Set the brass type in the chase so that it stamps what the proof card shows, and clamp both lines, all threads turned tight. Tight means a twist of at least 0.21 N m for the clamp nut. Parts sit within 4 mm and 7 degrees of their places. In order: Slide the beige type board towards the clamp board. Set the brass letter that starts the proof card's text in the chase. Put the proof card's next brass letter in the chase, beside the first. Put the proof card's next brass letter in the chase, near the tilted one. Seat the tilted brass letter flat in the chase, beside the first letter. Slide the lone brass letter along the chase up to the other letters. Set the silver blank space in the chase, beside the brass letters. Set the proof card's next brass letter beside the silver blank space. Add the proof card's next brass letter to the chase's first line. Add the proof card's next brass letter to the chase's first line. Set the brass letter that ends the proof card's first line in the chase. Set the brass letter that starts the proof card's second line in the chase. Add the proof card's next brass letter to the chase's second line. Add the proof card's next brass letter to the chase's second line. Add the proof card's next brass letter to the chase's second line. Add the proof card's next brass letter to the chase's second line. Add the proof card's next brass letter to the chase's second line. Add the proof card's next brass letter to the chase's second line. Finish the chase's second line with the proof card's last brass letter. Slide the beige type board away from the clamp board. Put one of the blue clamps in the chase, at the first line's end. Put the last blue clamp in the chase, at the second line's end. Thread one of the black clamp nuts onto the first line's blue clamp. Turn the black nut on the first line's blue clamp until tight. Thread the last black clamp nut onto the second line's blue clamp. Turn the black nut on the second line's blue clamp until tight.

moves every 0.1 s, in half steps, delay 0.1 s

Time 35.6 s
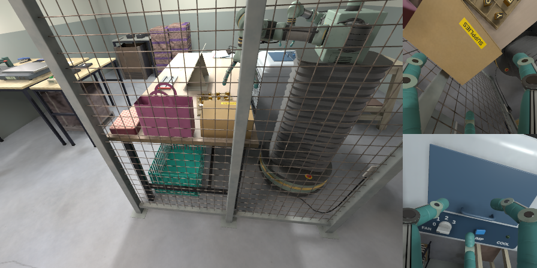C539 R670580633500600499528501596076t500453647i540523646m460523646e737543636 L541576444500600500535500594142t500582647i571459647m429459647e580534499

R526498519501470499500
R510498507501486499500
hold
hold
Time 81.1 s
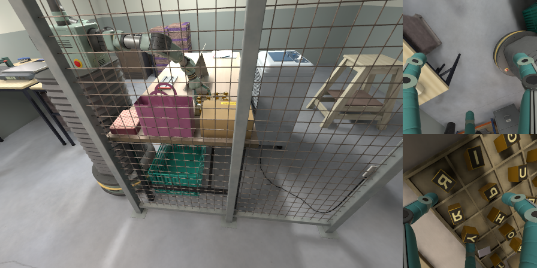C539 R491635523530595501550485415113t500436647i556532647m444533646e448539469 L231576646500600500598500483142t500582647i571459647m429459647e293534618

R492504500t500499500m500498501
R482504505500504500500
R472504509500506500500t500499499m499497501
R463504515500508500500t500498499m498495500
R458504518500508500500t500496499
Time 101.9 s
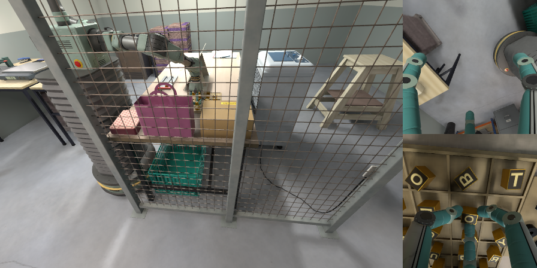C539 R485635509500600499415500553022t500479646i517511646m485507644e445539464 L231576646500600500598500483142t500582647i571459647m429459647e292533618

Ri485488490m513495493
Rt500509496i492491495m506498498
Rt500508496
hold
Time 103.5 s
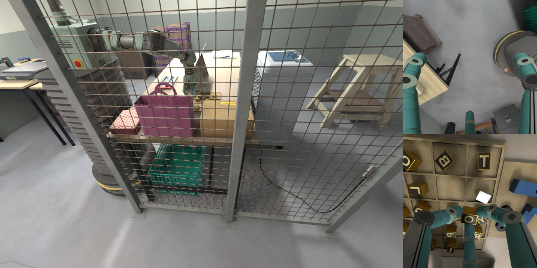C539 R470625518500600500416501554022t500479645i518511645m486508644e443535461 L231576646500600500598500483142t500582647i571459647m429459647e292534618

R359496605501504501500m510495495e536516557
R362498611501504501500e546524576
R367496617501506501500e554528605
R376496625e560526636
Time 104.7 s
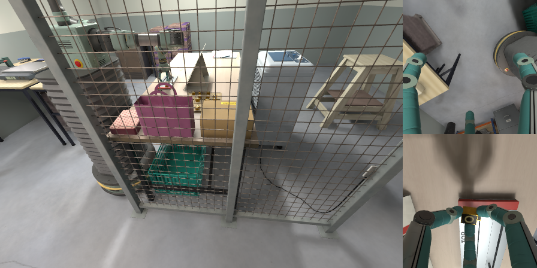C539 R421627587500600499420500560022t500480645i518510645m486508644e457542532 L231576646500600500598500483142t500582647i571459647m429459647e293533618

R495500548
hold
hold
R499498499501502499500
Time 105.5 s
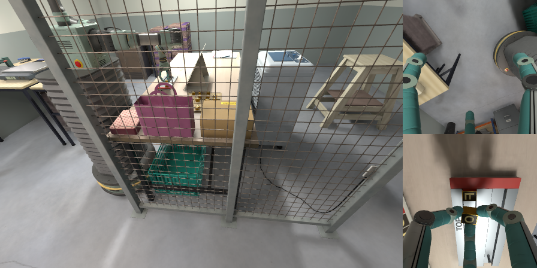C539 R421627593500600500420500561022t500480645i518510645m486508644e456543537 L231576646500600500598500483142t500582647i571459647m429459647e293533618

R497512492500464500500
R497522492500466500500t500514493i485484489m508496496
R497526494
R497524497
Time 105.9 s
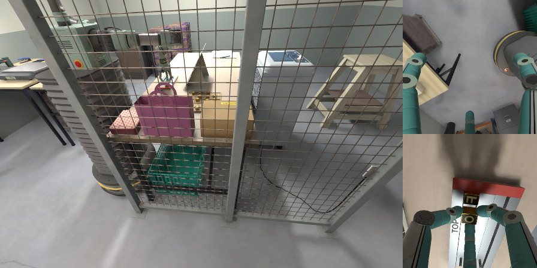C539 R421631592500600500412500547022t500480645i518510645m486508644e456544538 L231576646500600500598500483142t500582647i571459647m429459647e293533618

R497520497
R499516496
R500516494i487486492m508497497
R501514493
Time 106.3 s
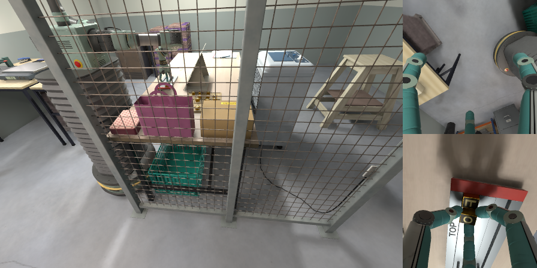C539 R420633592500600500411500546017t500484643i515503641m484507645e456545538 L230576646500600500598500483142t500582647i571459647m429459647e293534618

R501510490t500507496i493495497m508498497
Rt500497502i500503502m503498499
Rt500492503i504506503m500499499
Rt500492503i505506503m500499499
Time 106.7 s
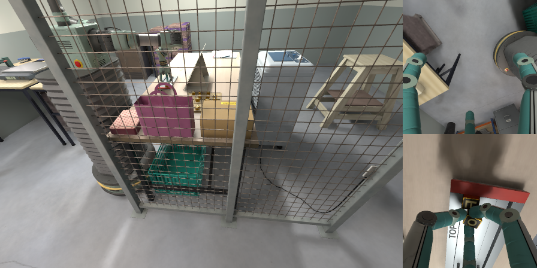C539 R420633592500600500411500546017t500484643i514500639m482508646e456545538 L231576646500600500598500483142t500582647i571459647m429459647e293534618

Ri505506504m501500499
Ri505506504
Ri505507505
Rt500499500i507508506
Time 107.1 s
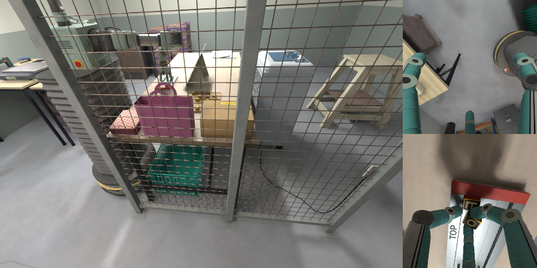C539 R421633592500600500411500546021t500478645i514501638m481508645e456545538 L231576646500600500598500483142t500582647i571459647m429459647e293533618

Ri508510506m503499499
Ri509511507
Rt500501500i510512507m504499498
Ri511514508m505499498
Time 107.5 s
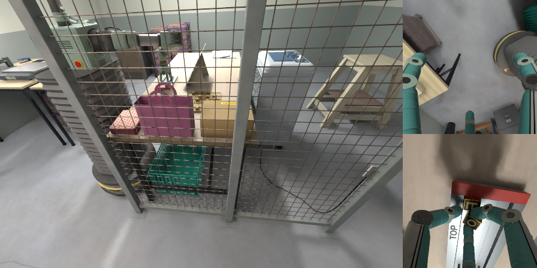C539 R421633591500600500411500546022t500477645i514502638m481508645e456545538 L231576646500600500598500483142t500582647i571459647m429459647e293533618

Ri511515508
Ri512516509
Ri512516509m505498498
Ri513516509
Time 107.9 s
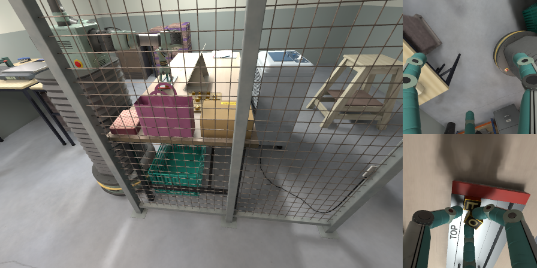C539 R421633591500600500411500546022t500478645i515506640m482508645e456545537 L231576646500600500598500483142t500582647i571459647m429459647e293533618

Ri513516509m505498498
Ri514517509m505498498
R496506496i515517509
R496500496i515518509m505498498
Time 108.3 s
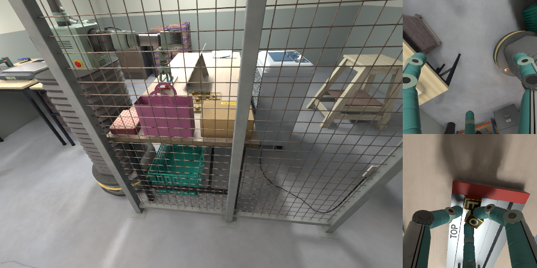C539 R421633592500600500411500546022t500478645i516506641m483508645e456545537 L231576646500600500598500483142t500582647i571459647m429459647e293534618

R494490494i515518509
R496478493i515517508m505498498
R498472482500502500500
R505468463501506499500i494492497m502499499
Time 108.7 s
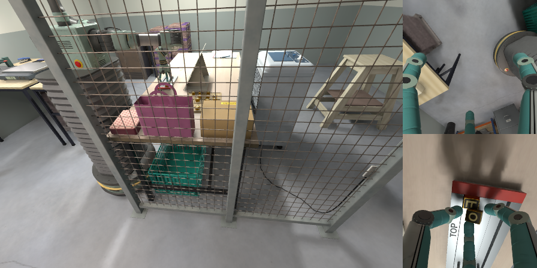C539 R421630591500600499411500546034t500478645i530523649m486506643e456544536 L231576646500600499598500483142t500582647i571459647m429459647e293534618

R513474426501510499500i487485494m501500499
R524486386500516500500i487486494m501500500
R539496354497520500500m502497499
R551500344499524501500t500499500i498498499m497500501
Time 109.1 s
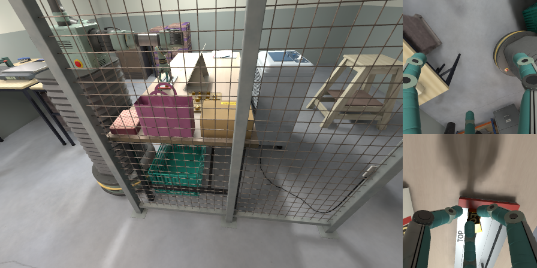C539 R425627575500600500415500553022t500478645i517509643m486507643e459543519 L231576646500600500598500483142t500582647i571459647m429459647e293533618

R563496346500524500500t500498501i502502501m493504502
R571496352500524500500t500497501i504503502m493505502
R584496362499524499500t500497501i505504503m495504502e456486332
R598496370499524499500m497503502
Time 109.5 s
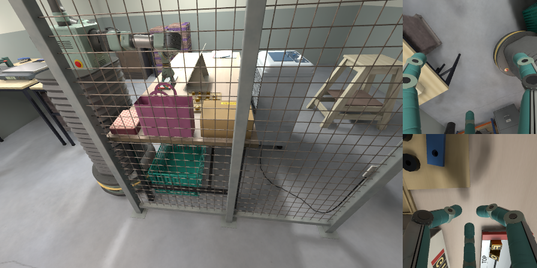C539 R437627550500600500424500564031t500476646i520511645m480511645e456540488 L231576646500600500598500483142t500582647i571459647m429459647e292533618

R614498382500524500500
R627498398500524500500
R642498417500524500500e472492445
R650498437499524499500e490500482
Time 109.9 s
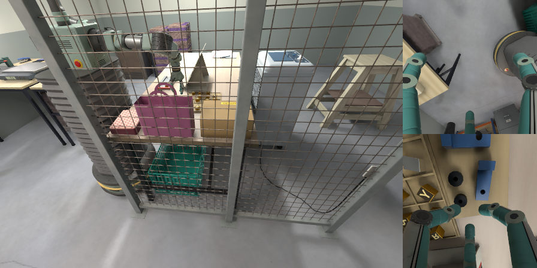C539 R458627532499600500433499575034t500475646i522512646m478513647e448538469 L231576646500600500598500483142t500582647i571459647m429459647e292533618

R659498457499524499500e507506515
R661496475499524499500e520508539
R663496490500524497500e534512569
R658498503500524497500e541514590
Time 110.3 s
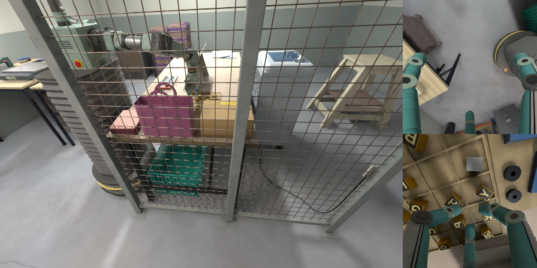C539 R486627527499600500445500583034t500475646i522512646m478513647e450539474 L231576646500600500598500483142t500582647i571459647m429459647e292533618

R652500513500522497500e544514612
R637502519499520499500e542516629
R618502522500518497500
R587500520500514497500
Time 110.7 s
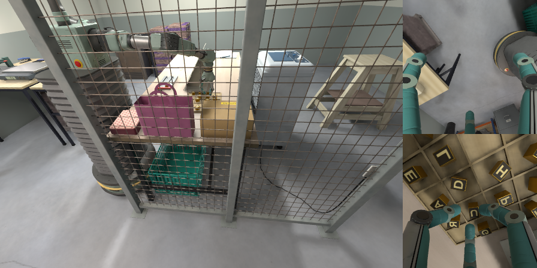C539 R510628530498600500455499589035t500475646i522512646m478513647e457542493 L231576646500600500598500483142t500582647i571459647m429459647e292533618

R554498513
R526496505
hold
hold
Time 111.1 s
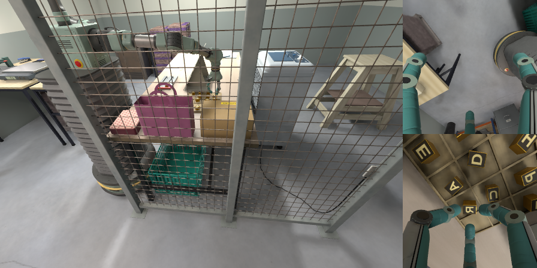C539 R517629532499600500459500591035t500475646i522512646m478513647e459542503 L231576646500600500598500483142t500582647i571459647m429459647e292533618

hold
hold
R497498500
R499504501
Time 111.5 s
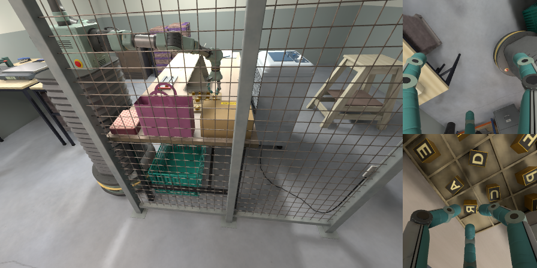C539 R517629532500600500459500591035t500475646i522512646m478513647e459542503 L231576646500600500598500483142t500582647i571459647m429459647e292533618

R499512501
R496522501
R497526500
R496524499
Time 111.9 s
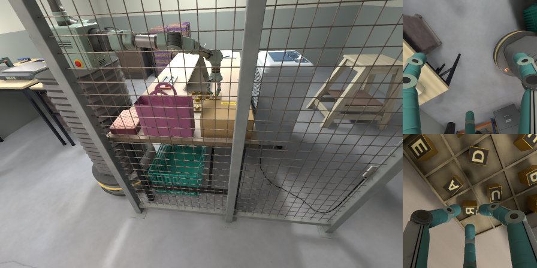C539 R517632533500600500459500591035t500475646i522512646m478513647e459543507 L231576646500600500598500483142t500582647i571459647m429459647e292533618

R496518499
R496508499
hold
Ri502501501
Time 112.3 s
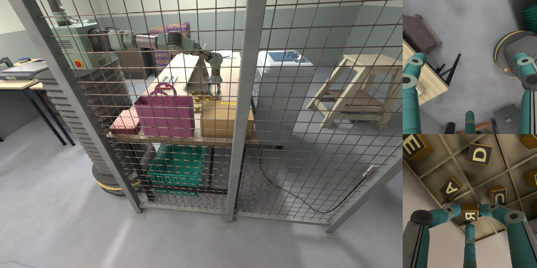C539 R517635533500600500458500591034t500475646i521512646m478513647e459544509 L231576646500600500598500483142t500582647i571459647m429459647e292533618

Rt500503501i498499501m504498500
Rt500511501i490495501m510494500
Rt500509500i493496500m508495500
Rt500503497i494496496m505497497
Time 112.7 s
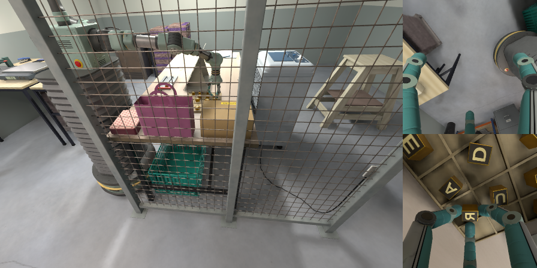C539 R517635533500600500458500591024t500479648i518512649m485509647e459544509 L231576646500600500598500483142t500582647i571459647m429459647e292533618

Rt500508494i487490491m509495493
Rt500514491i481486486m515492489
R497496497i484487489m512493492
Rt500512494i489488492m507496496
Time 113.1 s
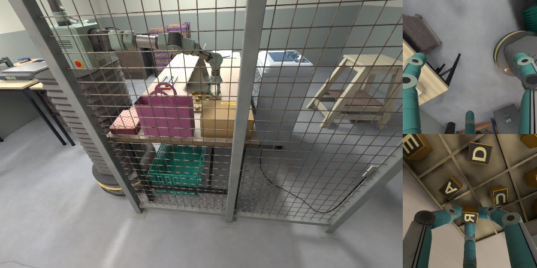C539 R517636533500600500458500591019t500479646i515512645m490506642e459544509 L231576646500600500598500483142t500582647i571459647m429459647e292533618

Rt500509496i493489494m504498498
hold
Ri492488494m503498498
hold
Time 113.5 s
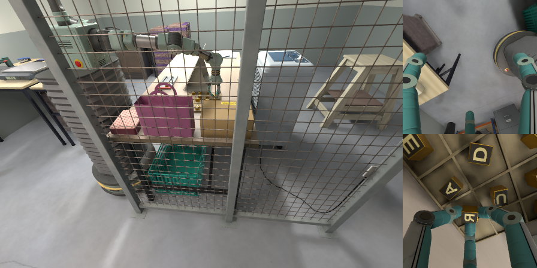C539 R518636533500600500458500591020t500479646i517512645m490506643e459544509 L231576646500600500598500483142t500582647i571459647m429459647e292533618

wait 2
R496494499
R494492500
Ri492487495m503498499
hold
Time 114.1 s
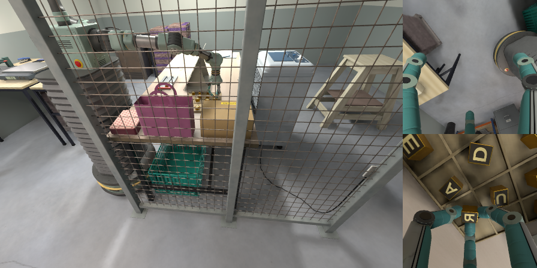C539 R517635533500600500458500591020t500479646i517511645m489506642e459544509 L231576646500600500598500483142t500582647i571459647m429459647e292533618

hold
R496486496
R496476496
R494458497
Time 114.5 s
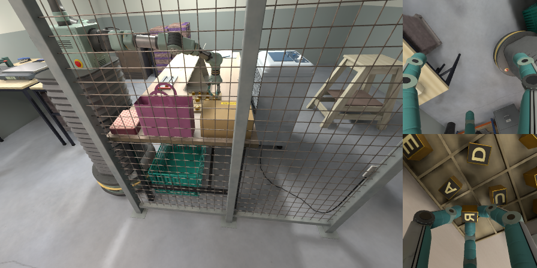C539 R517635533500600500458500591020t500478646i518511646m490506643e459544508 L231576646500600500598500483142t500582647i571459647m429459647e292533618

R491446497
R473446491500498500500t500511495i490486492m502497498
R449458481500496500500t500513494i488485491m504496497
R416474472500492500500t500514494i486484490m506495496
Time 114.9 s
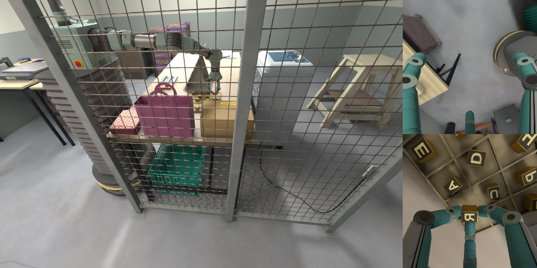C539 R515627532500600500458500591020t500478646i518510646m490506643e458542497 L231576646500600500598500483142t500582647i571459647m429459647e292533618

R391484466500490500500t500515493i486484490m507495496
R368490467500486500500m506495496
R352494468500484500500
R340496478501484501500
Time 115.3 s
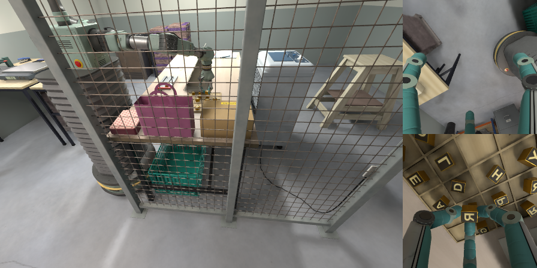C539 R500625527500600500454500589019t500478646i518510646m491505642e453540481 L231576646500600500598500483142t500582647i571459647m429459647e292533618

R334496490501484501500
R336496508501484501500t500516493i486483489m505496497
R339496525500484503500e485496475
R345498548500482503500e504504507
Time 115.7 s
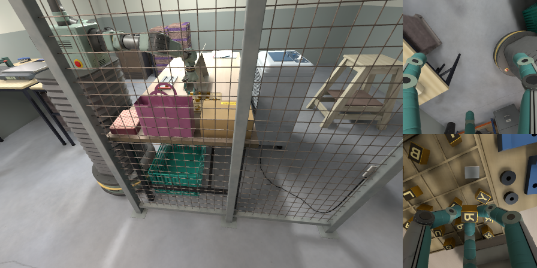C539 R474625524501600500446501584019t500478646i518510646m491505642e446537466 L231576646500600500598500483142t500582647i571459647m429459647e292533618

R354498567500482503500e525512538
R366496590501482501500e541512576
R380496607500484500500e554518608
R396496622500484500500m504496498
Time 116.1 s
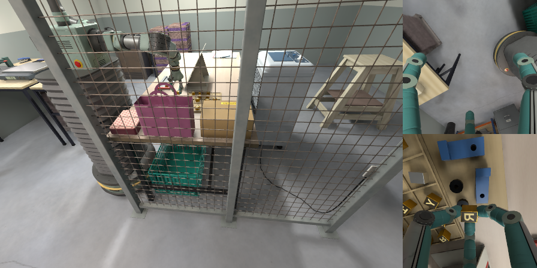C539 R446625537500600500436500577019t500478646i518510645m491505642e451539474 L231576646500600500598500483142t500582647i571459647m429459647e292533618

R410496633500484500500
R423496640500484503500
R434496645501484501500
R446498651501484501500
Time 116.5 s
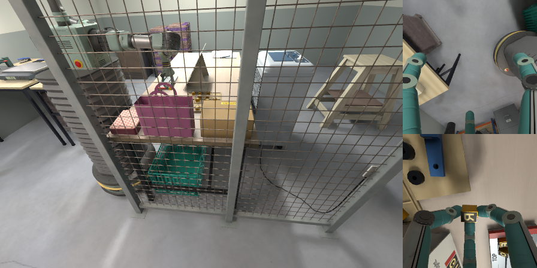C539 R431625559500600500429500571019t500478646i518510645m490505643e459541503 L231576646500600500598500483142t500582647i571459647m429459647e293534618

R454498653500484500500e501500682
R461502649500484500500
R470504640500486500500
R478506609503488500500i486482489m503497497
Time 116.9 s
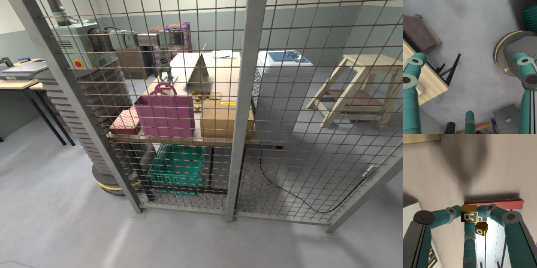C539 R424626582500600499424500565019t500478646i518510645m490505643e458542526 L231576646500600500598500483142t500582647i571459647m429459647e293533618

R486504572503492500500
R493502535
R496498513m503497499
hold
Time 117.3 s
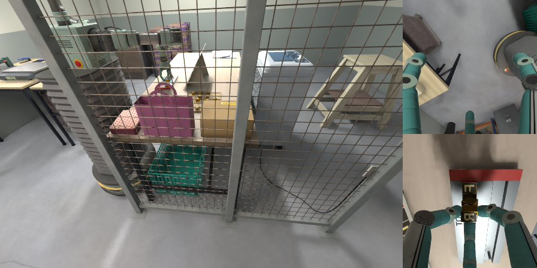C539 R421627598500600500420500560019t500478646i518509645m490505642e455543541 L231576646500600500598500483142t500582647i571459647m429459647e293533618

hold
hold
hold
hold
R500498497
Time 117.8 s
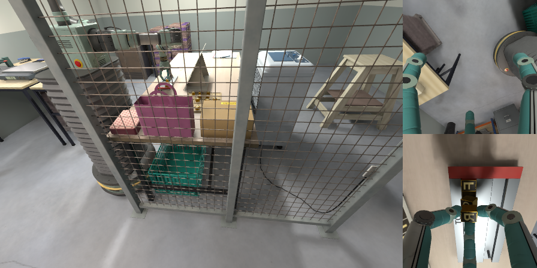C539 R421627598500600500420500560019t500478646i518509645m490505643e455543541 L231576646500600500598500483142t500582647i571459647m429459647e293533618

R501498499
hold
hold
Rm502497498
hold
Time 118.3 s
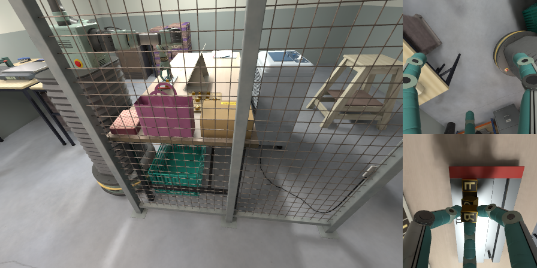C539 R422627598500600500420500560019t500478646i518509645m490505643e455543541 L231576646500600500598500483142t500582647i571459647m429459647e293533618

hold
R497492497
R499486501
R500484517
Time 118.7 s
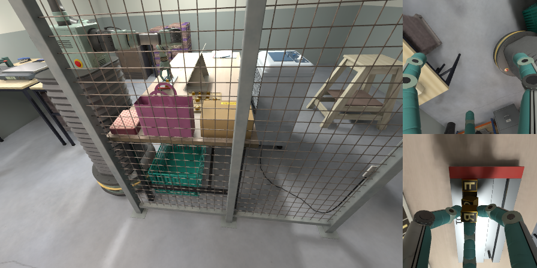C539 R422627598500600500420500560019t500478646i518509645m490505643e455542541 L231576646500600500598500483142t500582647i571459647m429459647e293533618

R503488540
R504498559500498500500
R505506569500496500500t501516492m501498499
R504516562
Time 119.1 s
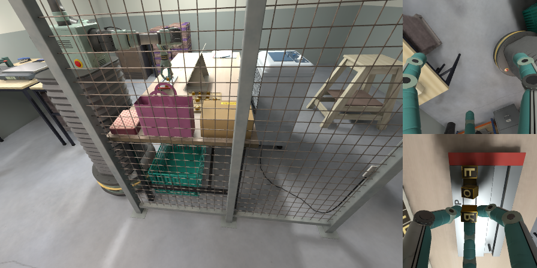C539 R422626605500600500420500560019t500478646i518509645m490505643e454542544 L231576646500600500598500483142t500582647i571459647m429459647e293533618

R504522548
R500524525
R499520510
R497518500
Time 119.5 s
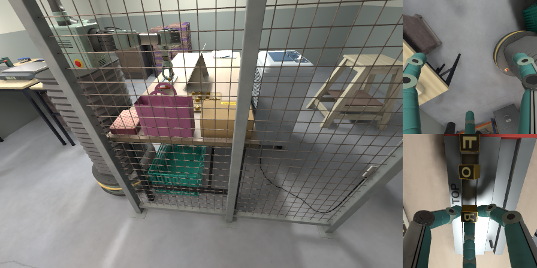C539 R423631613499600500419500559019t500478646i518509645m489505643e450545552 L231576646500600500598500483142t500582647i571459647m429459647e293533618

R499518499
R499516499e495502511
R499512499t501512494i489487492e495502511
Rt500504498i496495498m500499500
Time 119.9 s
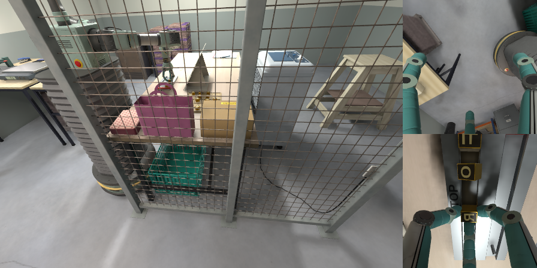C539 R423634613500600500419500559020t500478646i518509645m489504643e450546553 L231576646500600500598500483142t500582647i571459647m429459647e293533618

Rt500499500i501500500m499501500
Rt500498500i502501500m498502500
Rt500497500i503501500m497502500
Rt500497500i503502500m496502500
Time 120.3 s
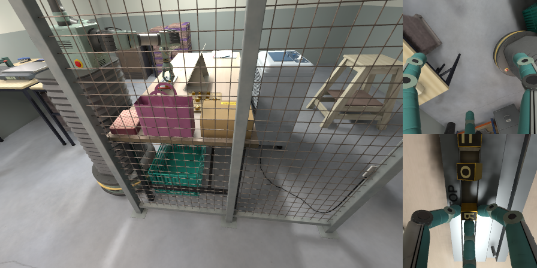C539 R423634613500600500419500559025t500475646i520511646m488506643e450546554 L231576646500600500598500483142t500582647i571459647m429459647e293533618

Rt500493500i506504500m489507502
Rt500493501i506504501m489508503
Rt500493501m490507503
Rt500495501
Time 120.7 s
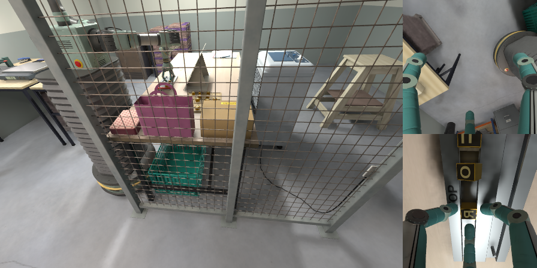C539 R423634613500600500419500559041t500469646i525514646m478512645e450546554 L231576646500600500598500483142t500582647i571459647m429459647e293533618

Rm497502501
Ri502502500
Rt500501500
Rt500503499i496498499m504498499
Rt500508498i490494497m509495497
Rt500512496i484491494m515492494
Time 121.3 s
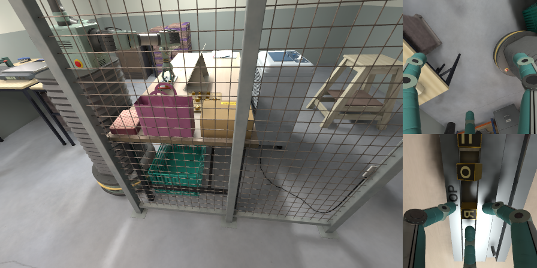C539 R423634613500600500419500559043t500468646i525515646m476514646e450546554 L231576646500600500598500483142t500582647i571459647m429459647e293533618

Rt500500501i504502501m496503501
R497490500i509505503m491505503
R497480500t500494503i512506504
R499466499t500497501i505503501
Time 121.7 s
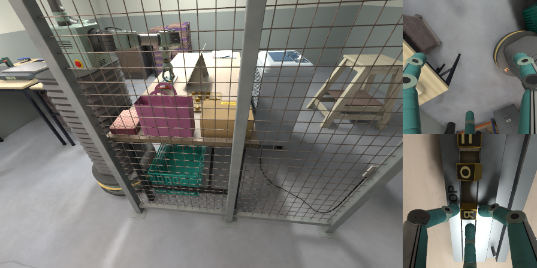C539 R423634613500600500419500559041t500470646i524514646m476514646e450546554 L231576646500600500598500483142t500582647i571459647m429459647e293533618

R499456499t500499500i501501500
R497456486
R495466462500502500500i499499500
R492480436499504499500
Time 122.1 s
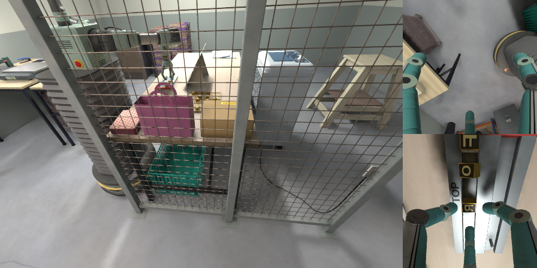C539 R423628612500600500419500559046t500469647i527516647m474515647e451543551 L231576646500600500598500483142t500582647i571459647m429459647e293533618

R492490420
R490496424
R491502441
R494502463
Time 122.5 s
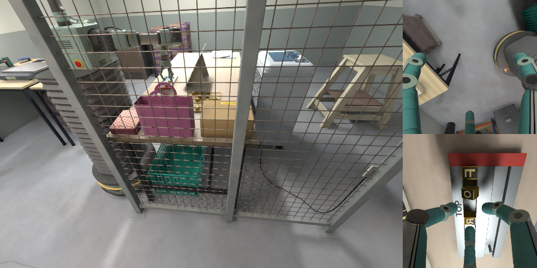C539 R422626600500600500420500560046t500469647i527515647m473515647e455542541 L231576646500600500598500483142t500582647i571459647m429459647e293533618

R495502482
hold
R497498497
hold
